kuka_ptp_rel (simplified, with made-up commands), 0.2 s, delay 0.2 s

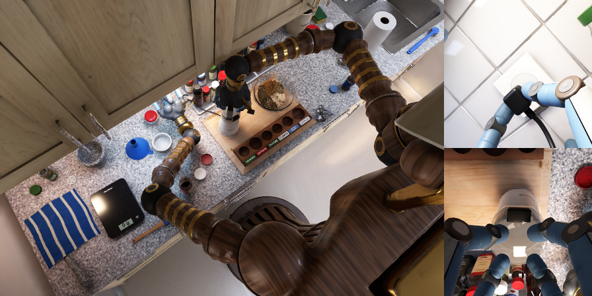R joints 36 79 -92 115 79 -93 35, 584 -66 228, 0 0 -100, 72 69 0, 40, tips 0 -29 179, 29 0 179, 0 30 179, -29 0 179. L joints 29 56 -117 70 -61 -74 -137, 896 111 164, 96 -2 29, -2 -100 1, 19, tips 0 20 178, 116 0 177, 0 -19 178, -116 0 177. Torso joints 523. Base. Camera 171 337 1333, 25 -23 -94, -60 -80 3

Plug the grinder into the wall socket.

R: GRIP(41.4)
L: PTP_REL {A1 -0.02, A2 0.00, A3 -0.01, A4 -0.16, A5 -0.03, A6 0.05, A7 0.14}
L: GRIP(4.3)
